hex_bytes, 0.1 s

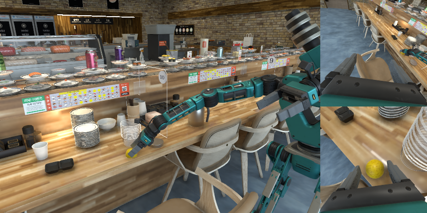R -149 572 1009, -69 72 1, 2 0 100, 76. L 341 232 649, -87 47 -12, -14 0 99, 94. Camera 1325, 0 32 95, 100 1 0

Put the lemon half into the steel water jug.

7E980282480080080031C800800800800800800000
